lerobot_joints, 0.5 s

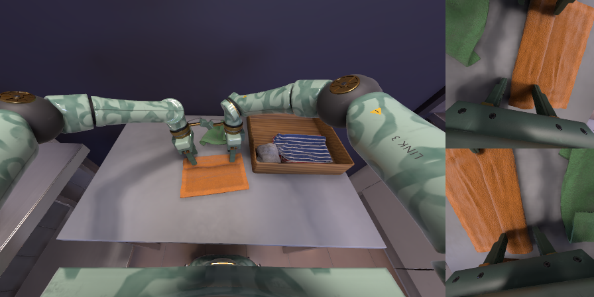R joints 99 1 -126 61 -81 78 -69, 517 -34 833, -19 1 -98, 98 10 -19, 53. L joints 94 27 -113 80 128 -72 -17, 503 118 833, -17 -22 -96, -98 -10 19, 53. Torso joints 309. Base. Head 0 52. Camera 153 0 1338, 62 0 -79, 0 -100 0
{"right_j1.pos": 99.2, "right_j2.pos": 1.1, "right_j3.pos": -126.5, "right_j4.pos": 60.7, "right_j5.pos": -80.9, "right_j6.pos": 77.6, "right_j7.pos": -68.6, "right_grip.pos": 48, "left_j1.pos": 94.3, "left_j2.pos": 26.6, "left_j3.pos": -113.4, "left_j4.pos": 80.0, "left_j5.pos": 128.3, "left_j6.pos": -71.9, "left_j7.pos": -17.4, "left_grip.pos": 48, "t1.pos": 309.5, "forward.pos": 0.0, "left.pos": 0.0, "turn_left.pos": 0.0, "pan.pos": 0.0, "tilt.pos": 52.0}

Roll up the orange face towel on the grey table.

{"right_j1.pos": 95.7, "right_j2.pos": -1.5, "right_j3.pos": -127.0, "right_j4.pos": 53.1, "right_j5.pos": -79.7, "right_j6.pos": 81.3, "right_j7.pos": -74.3, "right_grip.pos": 36, "left_j1.pos": 91.7, "left_j2.pos": 24.7, "left_j3.pos": -112.6, "left_j4.pos": 74.8, "left_j5.pos": 131.2, "left_j6.pos": -74.2, "left_j7.pos": -20.0, "left_grip.pos": 36, "t1.pos": 309.5, "forward.pos": 0.0, "left.pos": 0.0, "turn_left.pos": 0.0, "pan.pos": 0.1, "tilt.pos": 52.0}
